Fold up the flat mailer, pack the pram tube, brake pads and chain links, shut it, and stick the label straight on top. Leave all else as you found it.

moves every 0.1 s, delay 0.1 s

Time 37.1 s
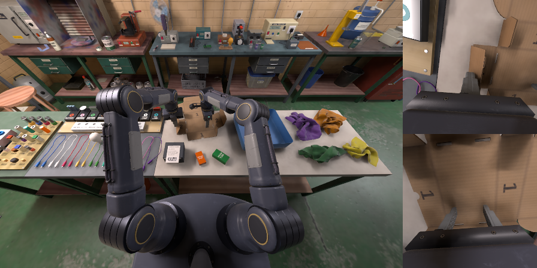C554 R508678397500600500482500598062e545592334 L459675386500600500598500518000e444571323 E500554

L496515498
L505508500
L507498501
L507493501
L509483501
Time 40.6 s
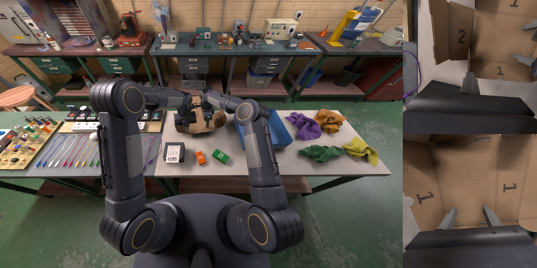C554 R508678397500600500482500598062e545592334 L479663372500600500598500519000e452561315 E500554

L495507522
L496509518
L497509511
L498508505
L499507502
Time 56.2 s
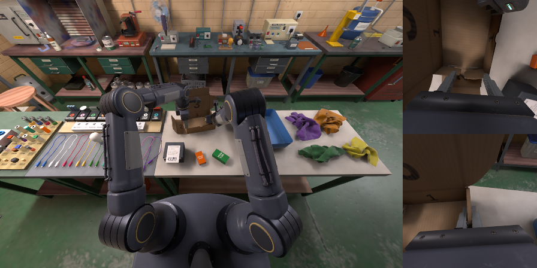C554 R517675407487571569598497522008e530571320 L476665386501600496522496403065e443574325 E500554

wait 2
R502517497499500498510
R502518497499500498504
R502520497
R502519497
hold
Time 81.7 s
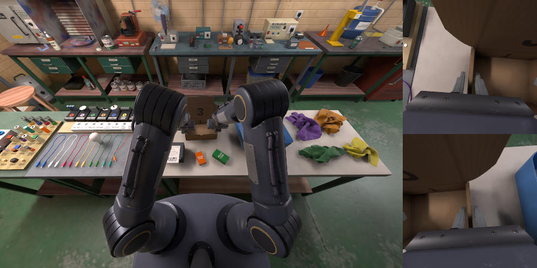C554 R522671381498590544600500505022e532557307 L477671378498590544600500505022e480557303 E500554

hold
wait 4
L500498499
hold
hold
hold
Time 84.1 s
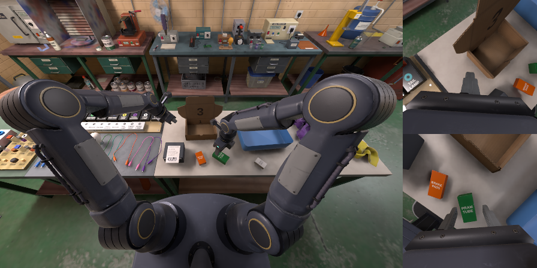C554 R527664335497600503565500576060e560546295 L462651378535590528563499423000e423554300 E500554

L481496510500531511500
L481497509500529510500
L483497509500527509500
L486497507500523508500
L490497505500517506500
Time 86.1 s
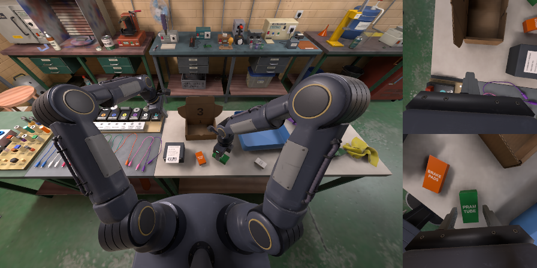C554 R527673333500600500561500579060e557550301 L450649384525596507504507400000e422562308 E500554

R500516499
R501510499
hold
hold
R500499499500500500478
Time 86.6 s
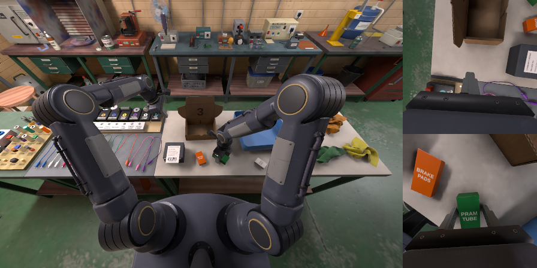C554 R527678333500600500561500579060e555552304 L450649384526596507504507400000e422562308 E500554

hold
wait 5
R500499499500500500493
R500499499500500500504
hold
hold
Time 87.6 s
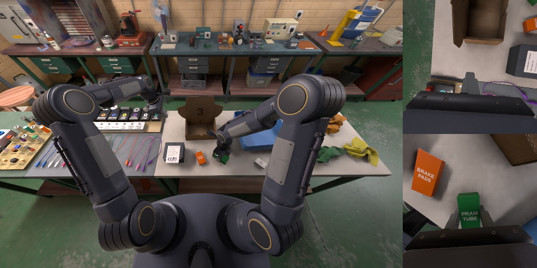C554 R527678333500600499561500579042e555552304 L450649384526596507504507400000e422562308 E500554

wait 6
R501499500
hold
hold
hold
R500487499500501500500
R500473500500503500500
R497457502501505500500 L501499499
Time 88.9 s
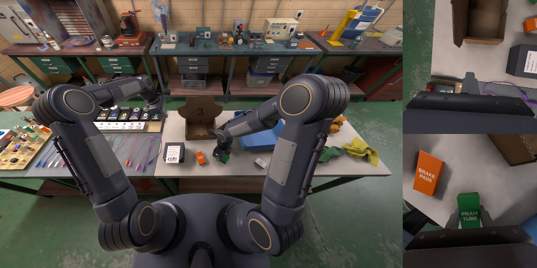C554 R527673333500600500562500578042e557549300 L450649384526596507504507400000e422562308 E500554

R493452508500507500500
R480459522500514500500
R467474537500521500500
R459489546500525500500
R457497549500525500500
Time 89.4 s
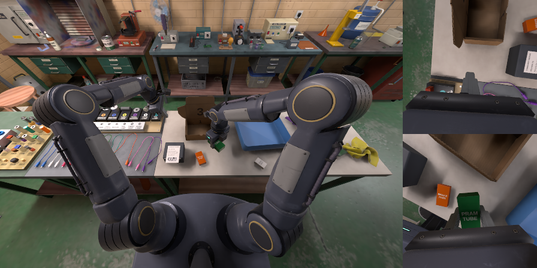C554 R515656347500600500582500558042e552548299 L450649384525596507504507400000e422562308 E500554

R458501547501524500500
R459502545501524500500
R463505542501524501500
R466507538501523501500
R474508530501519500500
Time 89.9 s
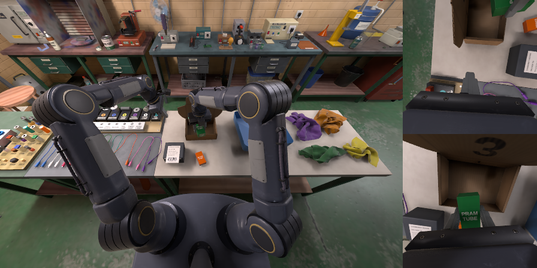C554 R494659371500600499599500515042e533562312 L450649384525596507504507400000e422562308 E500554

R482506521501515500500
R490503511
R497500504501503501500
hold
R502499499
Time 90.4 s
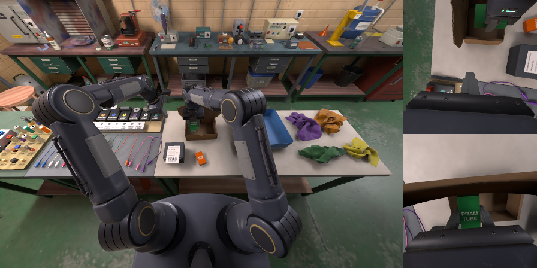C554 R490660375500600500600500505042e528567316 L450649384526596507504507400000e422562308 E500554

R502501499
R501511499
R501522499
R501530499
R501532500500500500500
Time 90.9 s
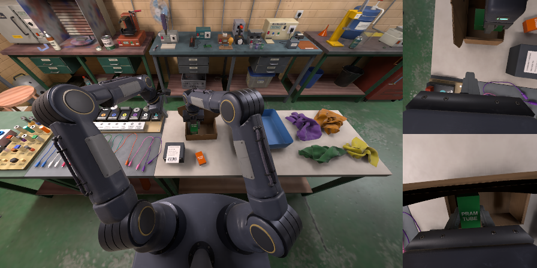C554 R490668375500600500600500505042e527570318 L450649384526596507504507400000e422562308 E500554

R501528500
R501519499500500500510
R501510499500500500506
hold
hold
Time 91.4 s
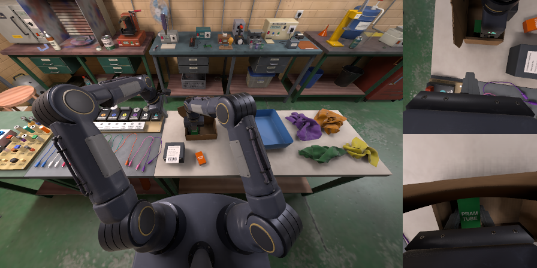C554 R490677376500600500600500505052e525575320 L450649384526596507504507400000e422562308 E500554

R500499499
hold
hold
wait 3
R501487499
R501474499
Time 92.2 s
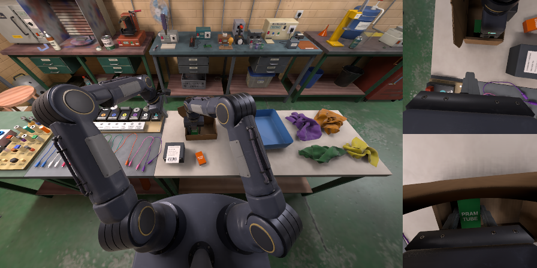C554 R490674375500600500600500505048e526574320 L450649384526596507504507400000e422562308 E500554

R500458499
R501454496500500500507
R505460481500497500500
R509473462500494500500
R513486446500491500500
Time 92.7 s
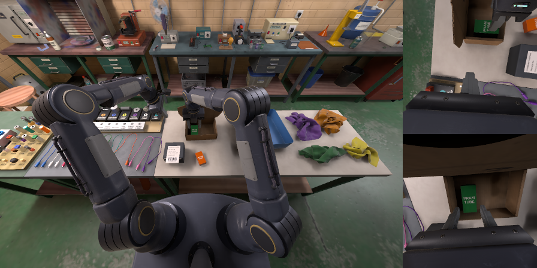C554 R492657366500600500599500510055e531561311 L450649384526596507504506400000e422562308 E500554

R514495439500490500500
R514503439500490500500
R512509445499490500500
R511517454499489500500
R509522462499489500500
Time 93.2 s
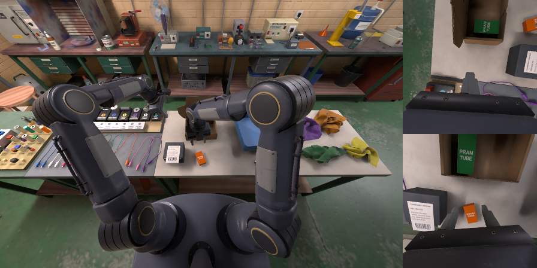C554 R498661339500600500596500529055e538549298 L450649384526596507504507400000e422562308 E500554

R507522471500491500500
R504518479500494500500
R503511489500497500500
hold
hold
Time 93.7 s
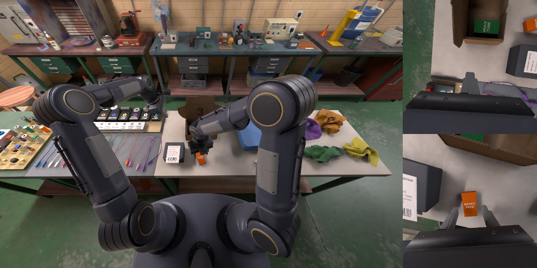C554 R500668332500600500593500536055e538549298 L450649384526596507504507400000e422562308 E500554

R501499499
R500501499
R501510498500499500500
R502519497
R502524498
R501522499
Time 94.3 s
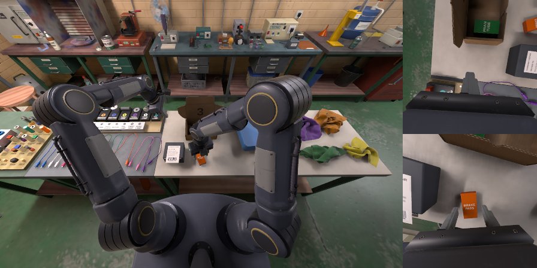C554 R500674331500600500593500537055e535552301 L450649384526596507504507400000e422562308 E500554

R500513499
hold
hold
R501499500500500500477
hold
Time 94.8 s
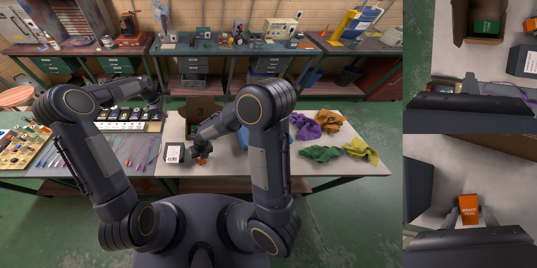C554 R500678331500600500593500537055e533553303 L450649384526596507504507400000e422562308 E500554

hold
R500500499
hold
hold
hold
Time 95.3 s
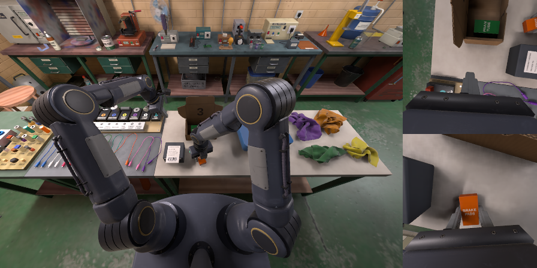C554 R500678331500600500593500537037e533553303 L450649384526596507504507400000e422562308 E500554

hold
hold
R501499499500500500490
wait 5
R500487500
R500472500500501500500
R501456504501502500500
R504450512500503500500
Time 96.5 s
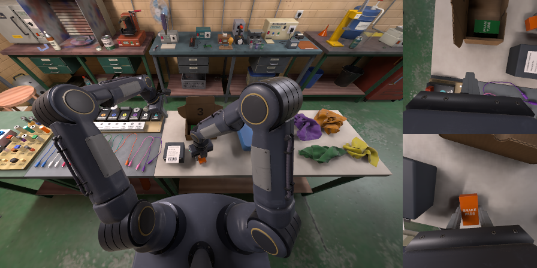C554 R500668332500600500594500535037e538549298 L450649384526596507504507400000e422562308 E500554

R509461532500507500500
R514477552500511500500
R517492563500512500500
R518499564500512500500
R517505558500512500500
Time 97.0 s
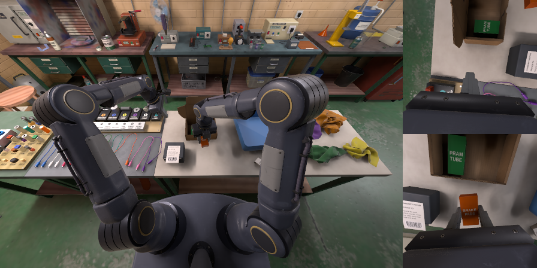C554 R506657356500600499598500520037e542552304 L450649384526596507504507400000e422562308 E500554

R515508552501511500500
R510509538501509500500
R508507529501507500500
R505503515501504500500
hold
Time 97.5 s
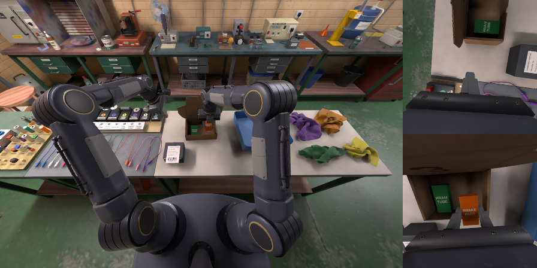C554 R512661375500600500600500505037e541562314 L450649384525596507504507400000e422562308 E500554

hold
R500500499
R500502500
R500511500
R500521499
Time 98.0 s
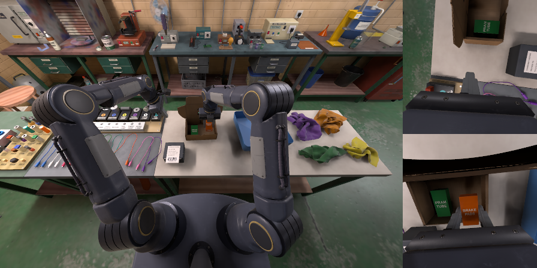C554 R511661375500600500600500505037e540562315 L450649384526596507504507400000e422562308 E500554

R501530499
R501533499
R501528499
R500519499500500500510
R500510499500500500506
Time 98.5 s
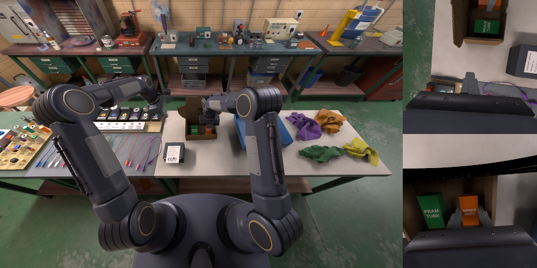C554 R511676375500600500600500505037e538569320 L450649384526596507504507400000e422562308 E500554

hold
hold
hold
hold
hold
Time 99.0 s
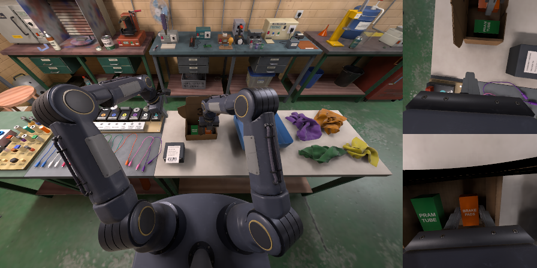C554 R511677375500600500600500505043e538569320 L450649384526596507504507400000e422562308 E500554

hold
R501487499
R501473499
R500459499
R502454497500501500530
R515460488500505500500
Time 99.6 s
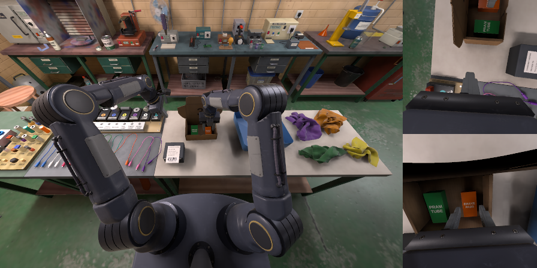C554 R512663375500600500600500504043e540563315 L450649384526596507504507400000e422562308 E500554

R532474477500509500500
R545488467500513500500
R551495462500515500500
R554498460500516500500
R553499460500516500500
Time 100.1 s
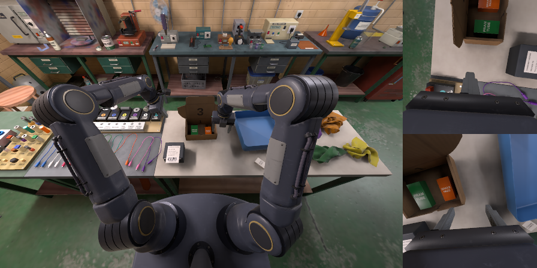C554 R533656359500600501598500482073e553549300 L450649384526596507504507400000e422562308 E500554

R553499460499516500500
R554499459499516500500
R553499460499516500500
R553500460500516499500
R549504463500515499500
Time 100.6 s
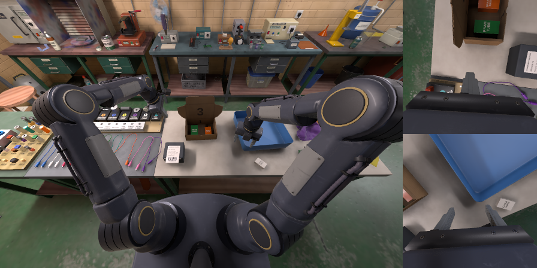C554 R560656339500600500589500455073e567542284 L450649384526596507504506400000e422562308 E500554

R544510466500515500500
R537518472499516500500
R530524477499516499500
R521523484500513499500
R516520487500510500500
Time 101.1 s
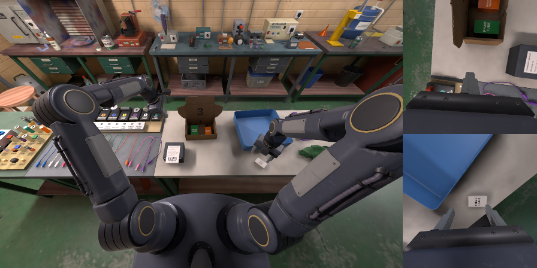C554 R578666325500600500573500432073e573543281 L450649384525596507504507400000e422562309 E500554

R509511492500506500500
R503504497
hold
hold
hold
R500499499
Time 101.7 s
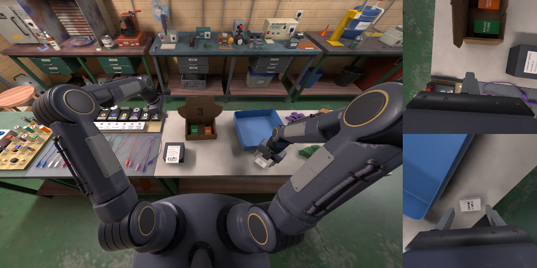C554 R580669324500600500571500430073e573543283 L450649384525596507504507400000e422562308 E500554

R501504499
R502513498
R502521498500499500500
R501522499
R500516499
R500508499
